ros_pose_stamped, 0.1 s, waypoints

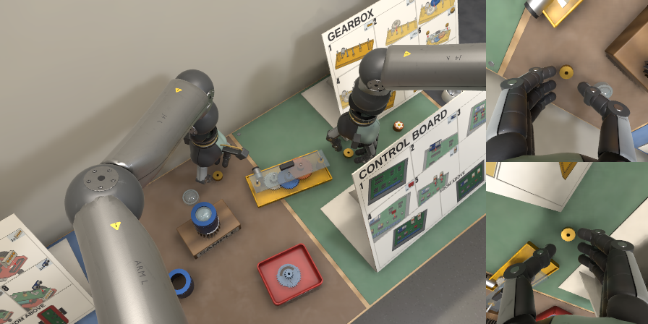R 588 -167 49, 0 1 -100, -50 -86 -1, 32, tips 0 -26 145, 23 24 146, 0 24 146, -23 24 146. L 627 173 51, 0 0 -100, -81 59 0, 32, tips 0 25 145, 23 -24 147, 0 -24 147, -23 -24 147. Base. Camera 157 172 961, 45 -7 -89, -25 -97 -5
right_pose: {position: {x: 0.5877, y: -0.1666, z: 0.0494}, orientation: {x: -0.965, y: 0.261, z: -0.001, w: 0.003}}
right_gripper: {position: 0.0316}
right_thumb: {thumb_x: 0.0000, thumb_y: -0.0255, thumb_z: 0.1448}
right_index: {index_x: 0.0230, index_y: 0.0239, index_z: 0.1464}
right_middle: {middle_x: 0.0000, middle_y: 0.0238, middle_z: 0.1463}
right_ring: {ring_x: -0.0230, ring_y: 0.0243, ring_z: 0.1463}
left_pose: {position: {x: 0.6272, y: 0.1732, z: 0.0505}, orientation: {x: 0.453, y: -0.892, z: -0.001, w: 0.001}}
left_gripper: {position: 0.0317}
left_thumb: {thumb_x: 0.0000, thumb_y: 0.0253, thumb_z: 0.1452}
left_index: {index_x: 0.0230, index_y: -0.0242, index_z: 0.1468}
left_middle: {middle_x: 0.0000, middle_y: -0.0241, middle_z: 0.1471}
left_ring: {ring_x: -0.0230, ring_y: -0.0238, ring_z: 0.1470}
base: {forward: 0.0000, left: 0.0000, turn_left: 0.000}

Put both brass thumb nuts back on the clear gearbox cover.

right_pose: {position: {x: 0.5880, y: -0.1677, z: 0.0330}, orientation: {x: -0.964, y: 0.266, z: -0.002, w: 0.003}}
right_gripper: {position: 0.0311}
right_thumb: {thumb_x: 0.0000, thumb_y: -0.0247, thumb_z: 0.1446}
right_index: {index_x: 0.0230, index_y: 0.0233, index_z: 0.1464}
right_middle: {middle_x: 0.0000, middle_y: 0.0232, middle_z: 0.1464}
right_ring: {ring_x: -0.0230, ring_y: 0.0238, ring_z: 0.1463}
left_pose: {position: {x: 0.6279, y: 0.1729, z: 0.0335}, orientation: {x: 0.450, y: -0.893, z: 0.003, w: 0.002}}
left_gripper: {position: 0.0319}
left_thumb: {thumb_x: 0.0000, thumb_y: 0.0244, thumb_z: 0.1451}
left_index: {index_x: 0.0230, index_y: -0.0240, index_z: 0.1471}
left_middle: {middle_x: 0.0000, middle_y: -0.0226, middle_z: 0.1470}
left_ring: {ring_x: -0.0230, ring_y: -0.0222, ring_z: 0.1470}
base: {forward: -0.0001, left: 0.0004, turn_left: 0.000}
